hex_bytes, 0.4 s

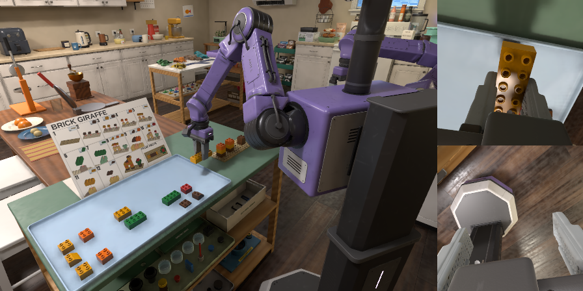R 501 327 1049, 0 100 0, 94 0 33, 94. L -77 517 914, -1 100 -1, 75 0 -66, 31. Base. Camera 618, -1 46 89, 100 2 0

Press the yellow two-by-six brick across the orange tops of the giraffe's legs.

800800800800800800000C9F6F87A07EF8087E3C61800800800
